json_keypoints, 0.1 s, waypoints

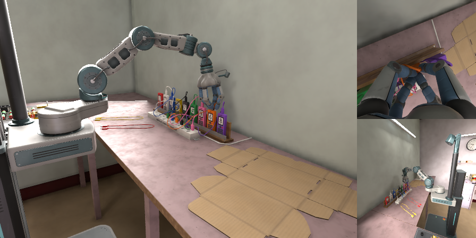R 701 -115 144, 9 -20 -98, -92 -38 -1, 0, tips 0 -9 151, 20 0 159, 0 6 151, -9 0 153. Base. Camera -42 -921 416, 54 79 -30, 83 -56 1
{"arm": {"points": [690.1, -91.6, 261.0, 709.9, -111.2, 143.9, 691.4, -118.8, 143.7], "thumb": [0.0, -9.4, 151.5], "index": [20.1, 0.0, 158.6], "middle": [0.0, 6.3, 151.5], "ring": [-9.5, 0.0, 152.8]}, "base": [0.0, 0.0, 0.000]}

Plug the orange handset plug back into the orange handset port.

{"arm": {"points": [679.9, -80.6, 263.4, 704.4, -105.2, 148.1, 685.9, -112.6, 147.5], "thumb": [0.0, 13.6, 134.5], "index": [-30.9, 0.0, 112.6], "middle": [0.0, -27.7, 119.5], "ring": [27.5, 0.0, 117.8]}, "base": [0.3, 0.0, 0.000]}
